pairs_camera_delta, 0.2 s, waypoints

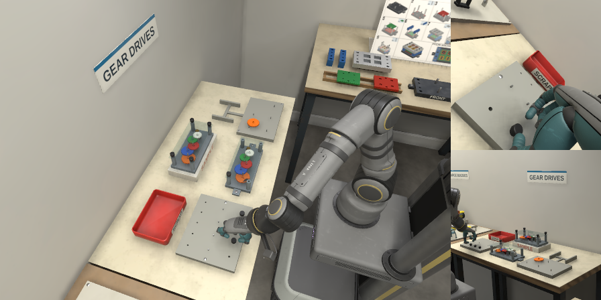R 23 248 791, -3 65 76, -95 -25 17, 14, tips 14 21 90, 14 58 91, 5 37 56. Base. Camera 791, -1 -66 -75

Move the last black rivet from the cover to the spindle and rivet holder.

position x=-1 y=-25 z=+0 rotation rx=+0.0 ry=+0.4 rz=+0.1 grip=+1 thumb thumb_x=+0 thumb_y=-1 thumb_z=+0 index index_x=+0 index_y=+1 index_z=+0 middle middle_x=+0 middle_y=-1 middle_z=+6 | base forward=+0 left=+0 turn_left=+0.0
